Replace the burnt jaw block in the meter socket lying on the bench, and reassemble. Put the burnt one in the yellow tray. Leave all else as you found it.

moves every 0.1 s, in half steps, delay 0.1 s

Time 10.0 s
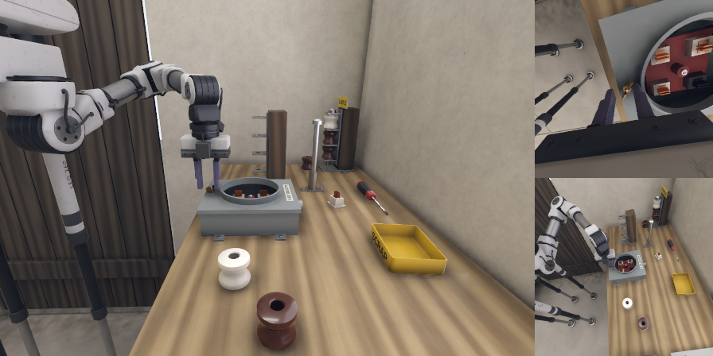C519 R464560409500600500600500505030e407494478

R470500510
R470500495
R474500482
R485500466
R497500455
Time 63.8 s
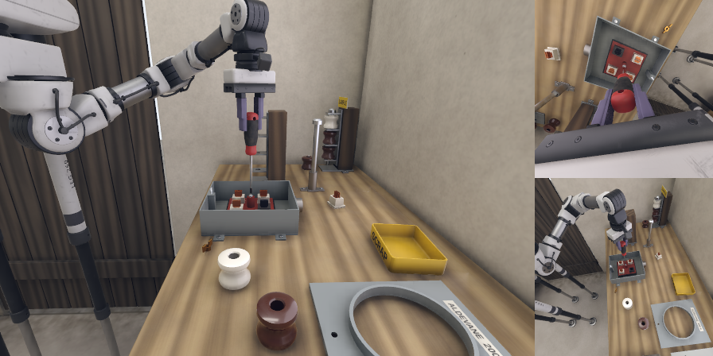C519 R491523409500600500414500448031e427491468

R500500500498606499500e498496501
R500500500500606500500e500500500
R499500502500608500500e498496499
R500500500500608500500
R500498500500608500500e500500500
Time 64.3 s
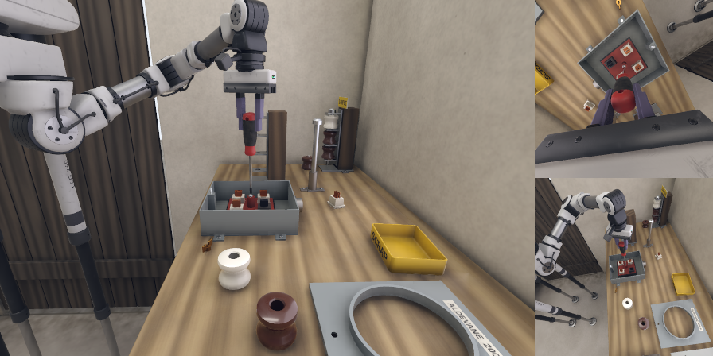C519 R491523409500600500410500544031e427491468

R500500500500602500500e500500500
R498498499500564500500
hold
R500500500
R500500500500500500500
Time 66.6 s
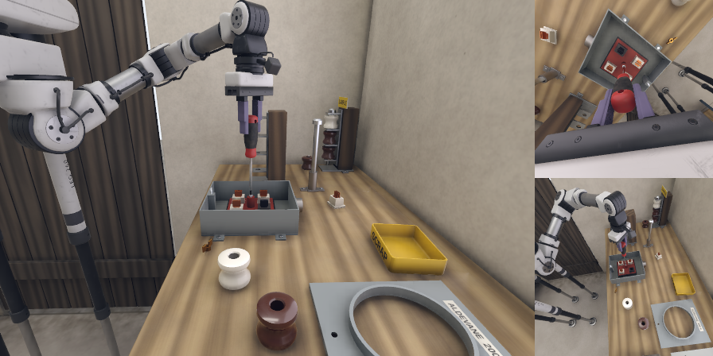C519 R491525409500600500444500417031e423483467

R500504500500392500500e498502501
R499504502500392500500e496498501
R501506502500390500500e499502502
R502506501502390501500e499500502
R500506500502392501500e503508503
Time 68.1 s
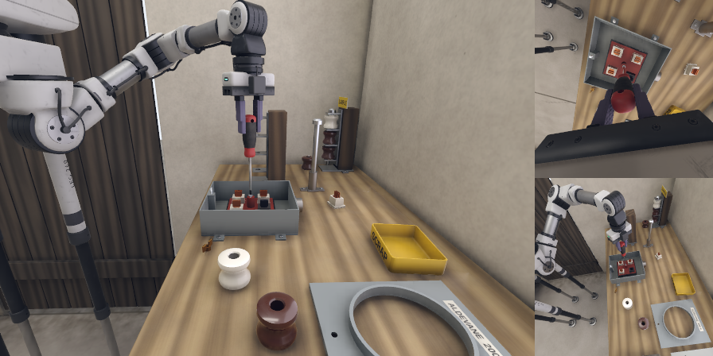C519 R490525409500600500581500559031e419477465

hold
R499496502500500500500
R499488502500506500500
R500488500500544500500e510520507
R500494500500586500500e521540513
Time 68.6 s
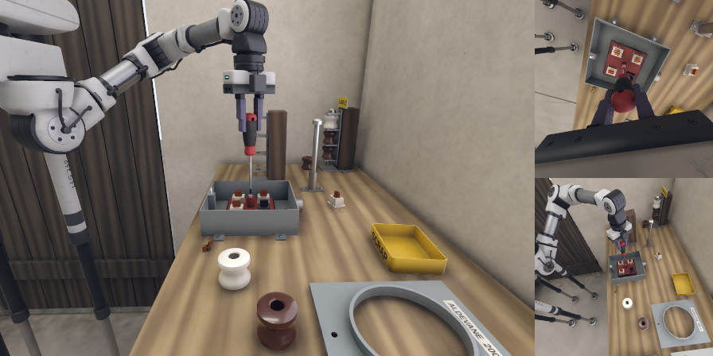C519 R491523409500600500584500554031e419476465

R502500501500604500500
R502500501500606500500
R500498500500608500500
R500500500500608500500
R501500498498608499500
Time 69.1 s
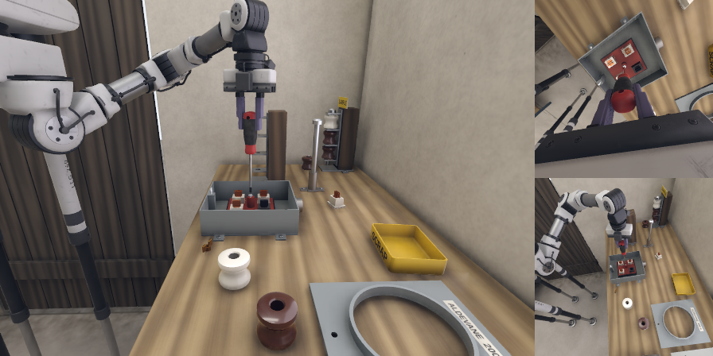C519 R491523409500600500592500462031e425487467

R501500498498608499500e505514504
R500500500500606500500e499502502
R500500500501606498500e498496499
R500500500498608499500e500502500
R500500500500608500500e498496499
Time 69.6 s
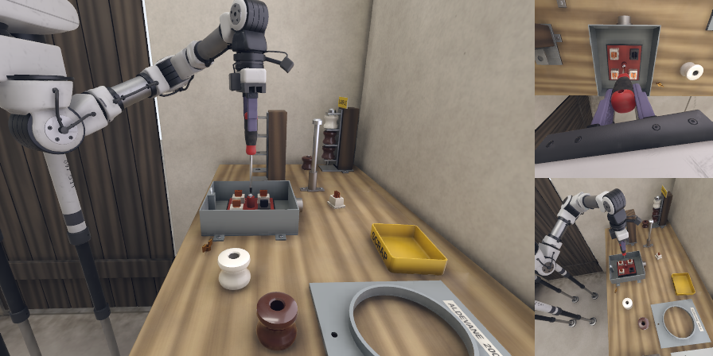C519 R491523409500600500518500402031e427491468

R500500500500608500500
R500498500500608500500e500500500
R500500500498608499500e500500500
R498498499498608499500e496492499
R501500498500608500500e502502501
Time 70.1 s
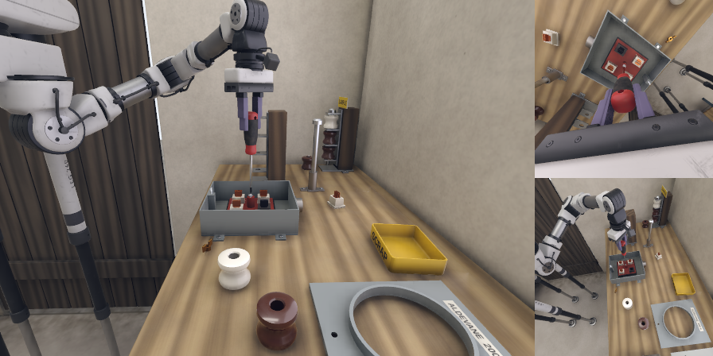C519 R491523409500600500427500432031e427491468

R500500500500606500500e499492498
R500500500500608500500e500500500
R500500500500608500500e498496499
R500500500500608500500e502504501
R500500500500608500500e496496501
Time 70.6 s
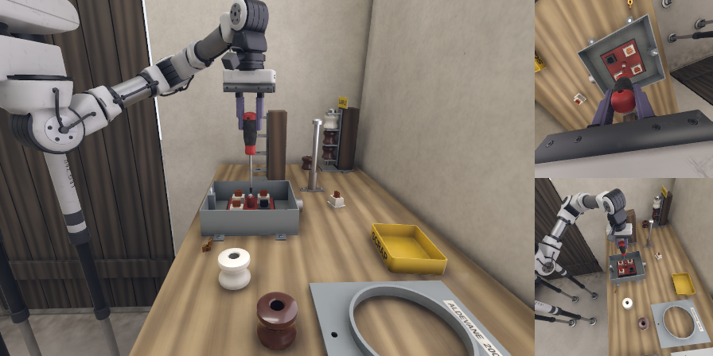C519 R491523409500600500403500525031e427491468

R498500499498608499500e499504502
R498498501500600500500e502504501
R500498500500564500500
hold
R500500500
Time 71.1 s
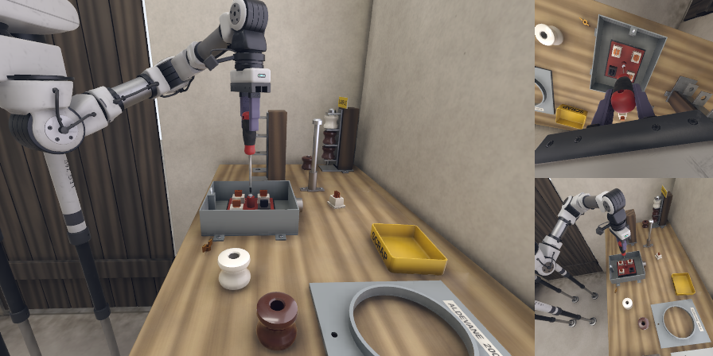C519 R491523409500600500449500586031e427492468

hold
R500500500500500500500
R500502500
R500506500
R498510499
R498512499500492500500
R500508500500456500500
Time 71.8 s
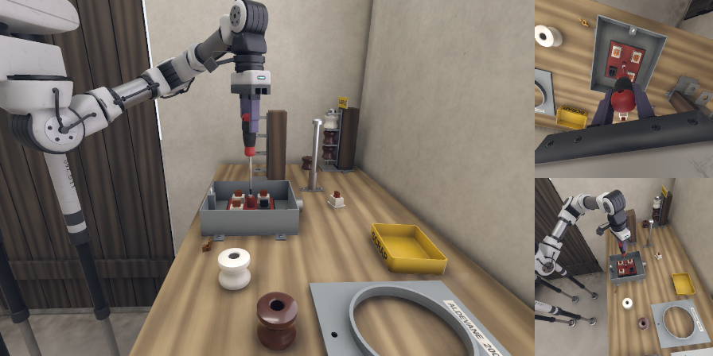C519 R491524409500600500449500586031e427493469

R500506500500416500500e485466495
R502506501499396502500
R502506501501392502500
R502506501501390502500e490476493
R500506500502390501500e492488498
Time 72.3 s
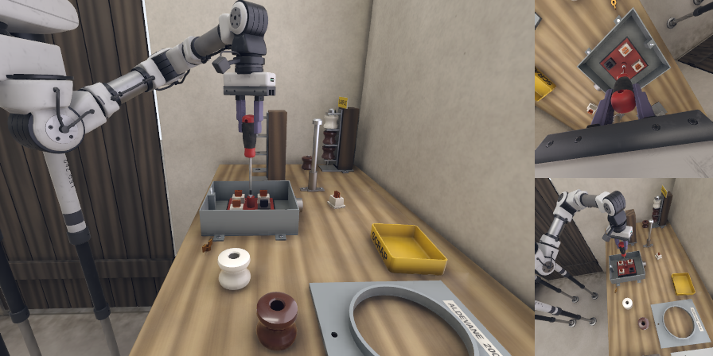C519 R491525409500600500405500532031e424485467

R500506500500392500500e498500501
R500506500500392500500e498500501
R502506501500390500500e504508501
R502506501500390500500e500500500
R502506501500392500500e502504501
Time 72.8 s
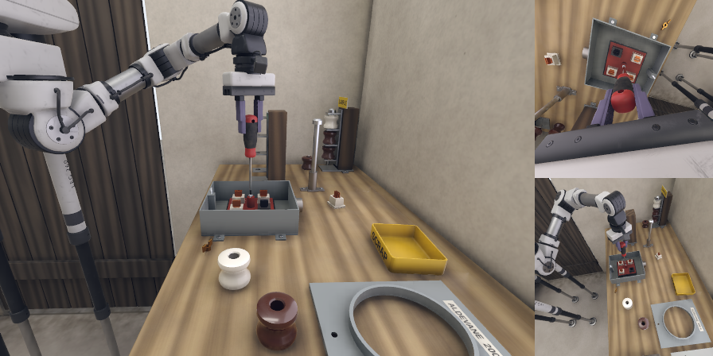C519 R491525409500600500422500437031e423484467

R502506501500392500500e498496499
R502506501500390500500e499502502
R501506502500390500500e499504502
R502506501500392500500e503508503
R502506501502390501500e499500502
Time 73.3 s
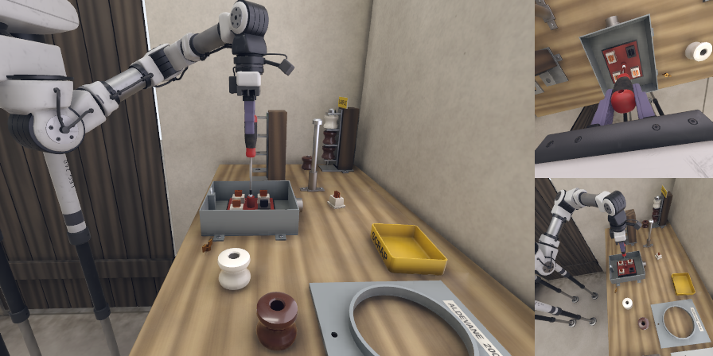C519 R491525409500600500511500401031e423483467

R500506500502390501500e499502502
R499506502500390500500e496498501
R499506502500392500500e498502501
R499506502502392501500e498498499
R500506500502392501500e500500500
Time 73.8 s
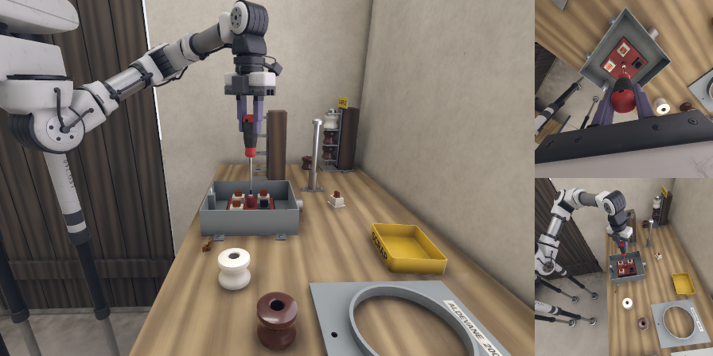C519 R491525409500600499590499456031e423483467

R500506500502390501500
R500506500502390501500e490478493
R499506502502398501500e496496499
R501506502500436500500
R501506502499476502500
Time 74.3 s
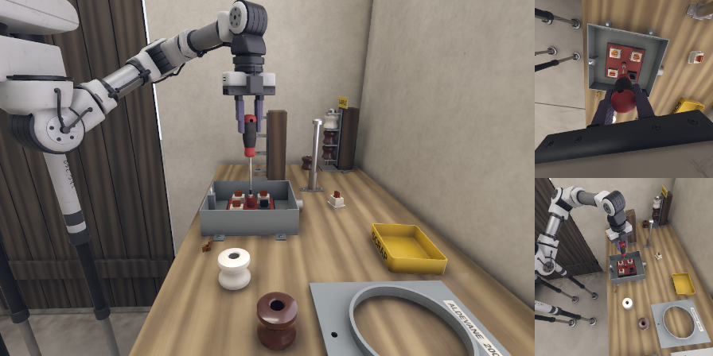C519 R490525409501600500587500550031e421481466

hold
hold
R500496500502500501500
R500488500502506501500
R500488500502544501500
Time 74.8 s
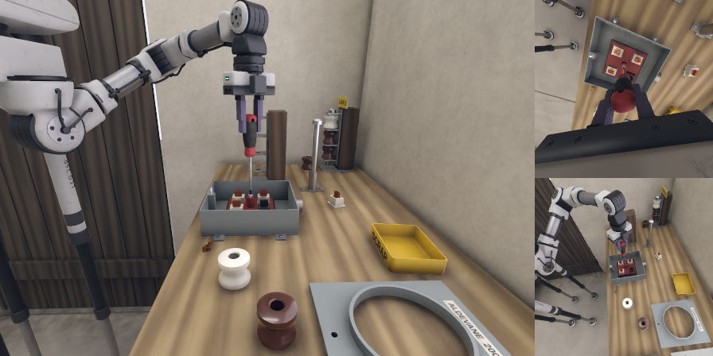C519 R491524409500600499581500559031e421480466

R500494500500586500500
R502498501498604499500e523548513
R502500501498606499500
R500500500501608498500
R501500498501608498500e510520503
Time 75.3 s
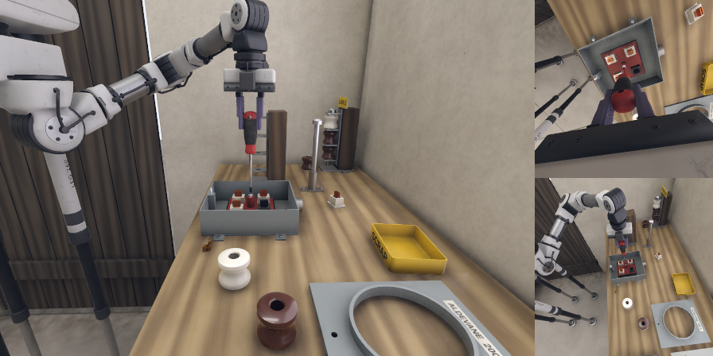C519 R491523410500600500598500481031e425488468

R501500498500608500500e506508500
R500500500500606500500e501498498
R500500500500606500500e500500500
R500500500500608500500e498496499
R501500498498608499500e500500500
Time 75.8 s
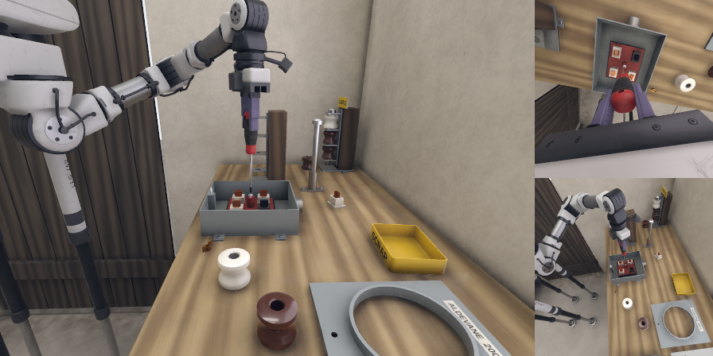C519 R491523409500600500537500407031e427491468

R500500500498608499500e498498499
R500498500500608500500e500500500
R500498500500608500500e504504499
R501500498500608500500e502502501
R500500500500608500500e502504501
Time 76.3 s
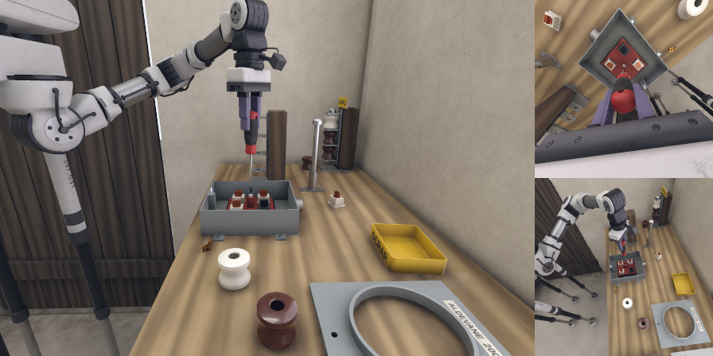C519 R491523409500600500442500419031e427491468

R498500499500608500500e498498501
R498500499498608499500e498500501
R498500499498606499500e496496501
R500500500500606500500e500500500
R500500500500608500500e498496499
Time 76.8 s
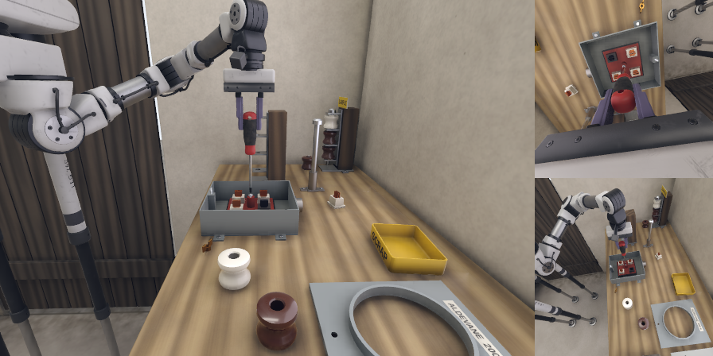C519 R491523409500600499400500505031e427491468

R500500500500608500500e500500500
R499498502500608500500e498498499
R499498502500602500500
R500500500500564500500
hold
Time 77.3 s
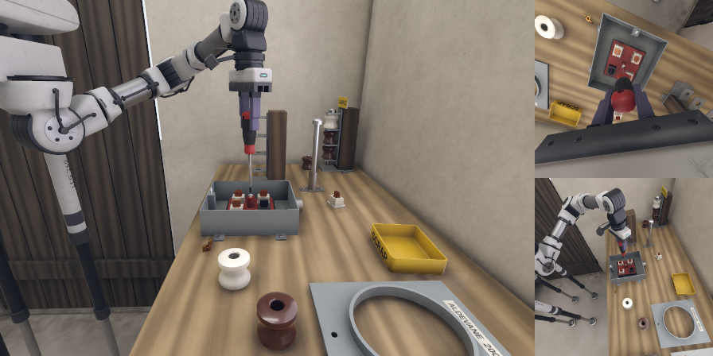C519 R491523409500600500446500584031e427492468

hold
R498498499500500500500
hold
R500502500
R498504499
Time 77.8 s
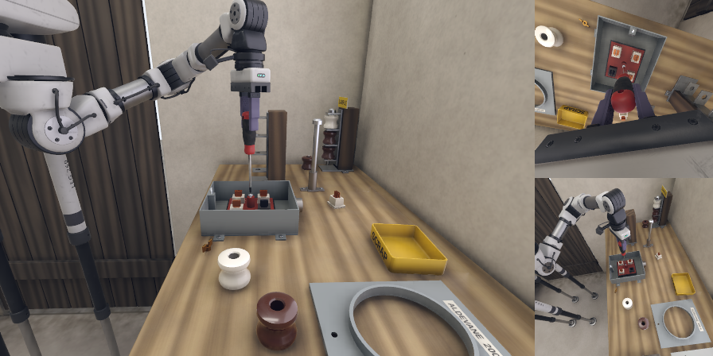C519 R490523409500600500449500586031e428493468

R498510499e498498501
R500512500500494500500
R500508500500456500500
R500504500500416500500
R500504500500396500500
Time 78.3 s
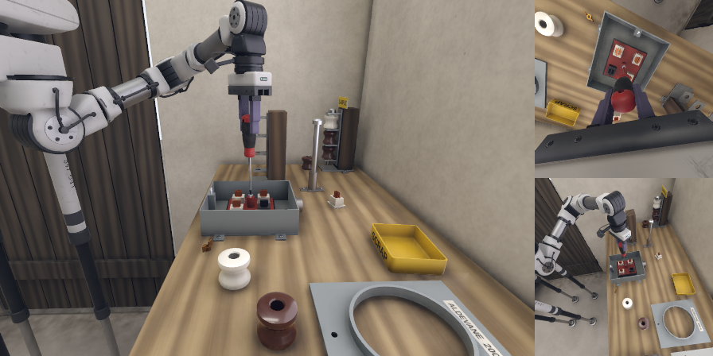C519 R490525409501600500432501573031e427492469

R502504499499390502500
R502504499499390502500
R500504500499392502500e493484496
R500504500500392500500e496494499
R502504501500392500500e502502501
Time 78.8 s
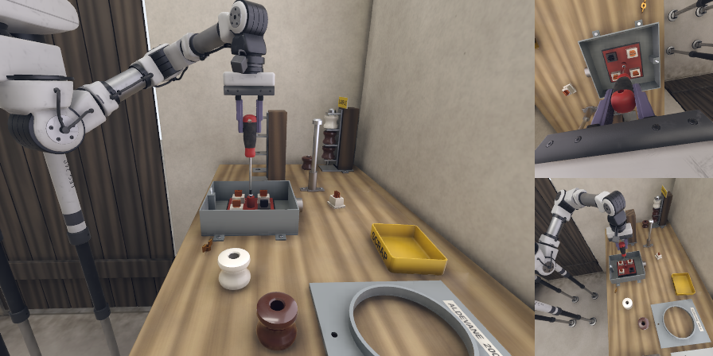C519 R491525409501600500401501483031e423483467

R502504501499390502500e501498498
R502504501499390502500e502502501
R500504500500392500500e503508503
R500504500502392501500e502502501
R500504500500392500500e500502500
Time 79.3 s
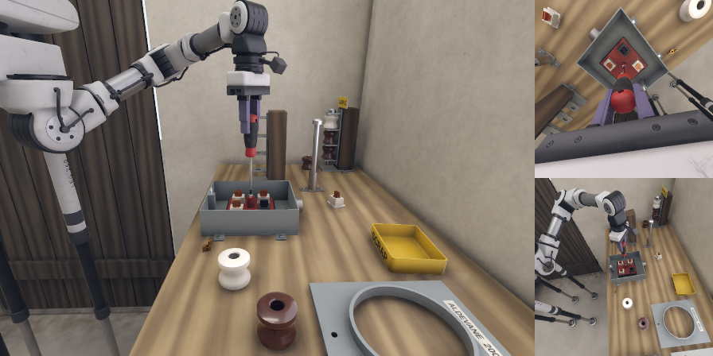C519 R491525409500600500462500408031e423483467

R502504501500390500500e498500499
R501504502500390500500e503510503
R501504502500392500500
R500504500500392500500e499502502
R500504500500390500500e498500501
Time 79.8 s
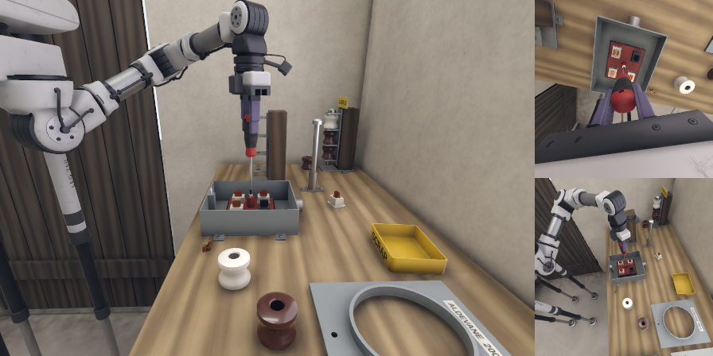C519 R491525409500600500557499418031e423483467

R500504500501392502500e502504501
R499504502499392502500e499504502
R500504500500392500500e501506502
R500504500500392500500
R500504500502392501500e486470492
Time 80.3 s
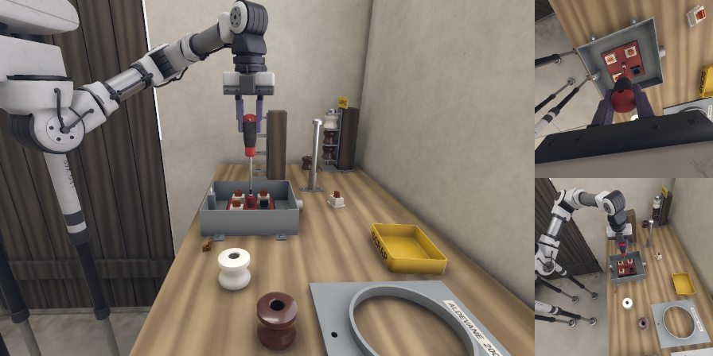C519 R491525409500600500600500504031e423484467

R500504500502398501500
R500506500500434500500
hold
hold
hold
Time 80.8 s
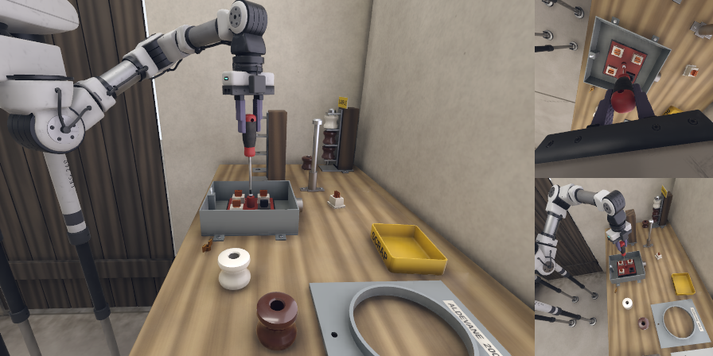C519 R490525409501600500581500559031e419477465

R500496500
R500488500500508500500
R502488501500544500500
R502494501500584500500
R502500501500604500500
R502500501500608500500e526548512
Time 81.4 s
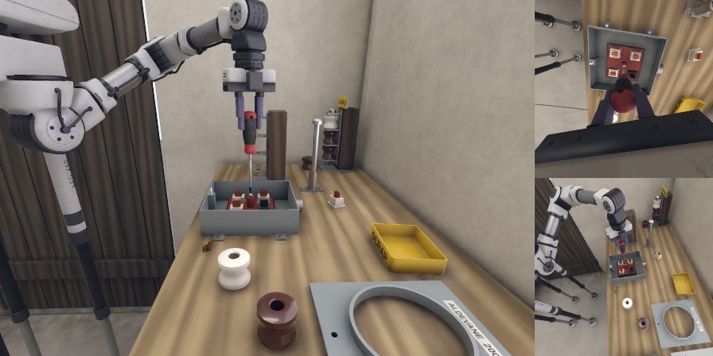C519 R491523409500600500595500531031e421480466

R500500500500608500500
R500500500500608500500
R501500498500608500500
R502500499500606500500e506510500
R502500499498606499500e500500500
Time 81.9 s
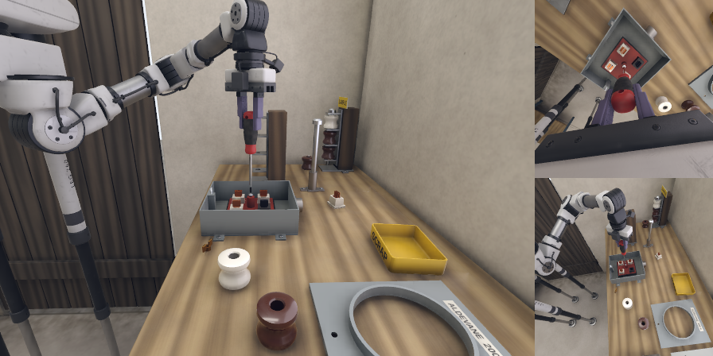C519 R491523409500600500577500436031e427491468

R501498498498608499500e498494499
R501498498498608499500e500500500
R500500500500608500500e498496499
R500500500500608500500
R498500499500608500500e500500500
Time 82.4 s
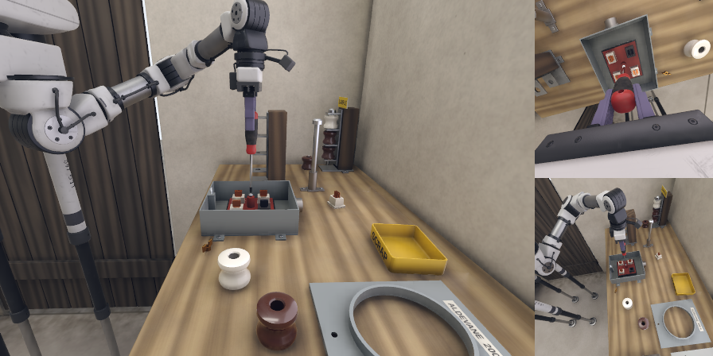C519 R491523409500600500488500401031e427491468

R499500498498608499500e500502500
R498498499498606499500e496494501
R500500500498608499500e500500500
R500500500501608498500e496492499
R498500499500608500500e502504501
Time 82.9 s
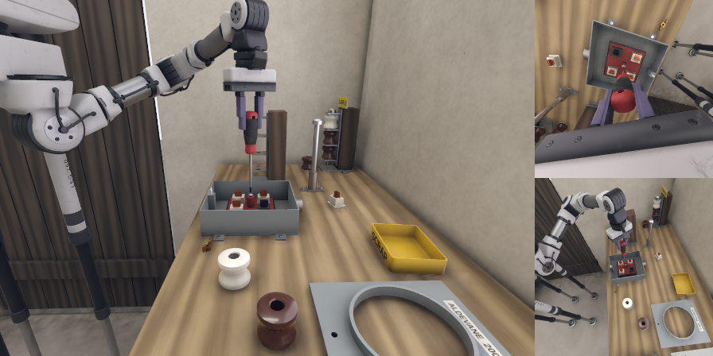C519 R491523409500600499410500457031e427491468

R498498499500608500500e498498501
R500500500500608500500e499504502
R500500500500608500500e496494501
R498500499500608500500e499502502
R498500501500600500500e494492500
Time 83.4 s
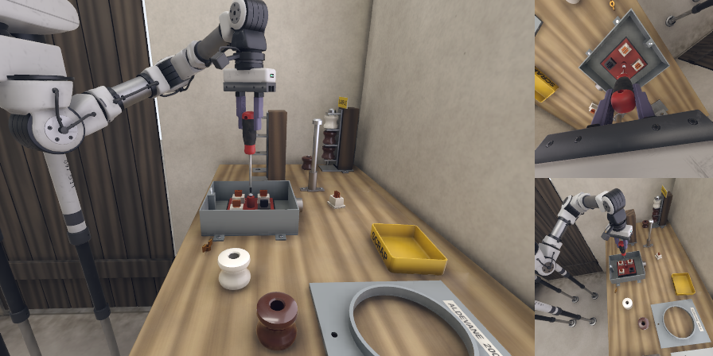C519 R491523409500600500415500553031e427491468

R499500502500562500500
R500498500500522500500e496492499
hold
R500500500
hold
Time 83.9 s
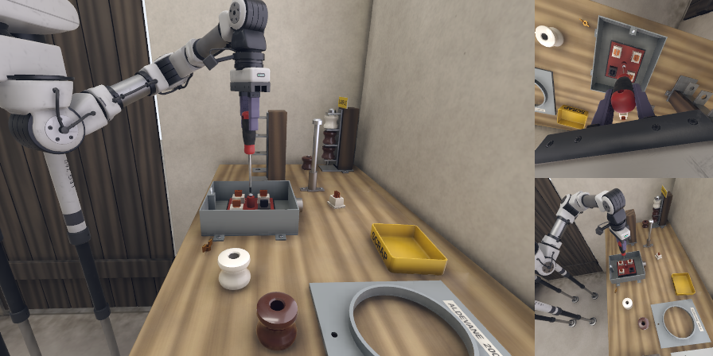C519 R490523409500600500449500586031e426489468

R500502500
R500504500
R499510502
R499512502500494500500
R500508500500456500500
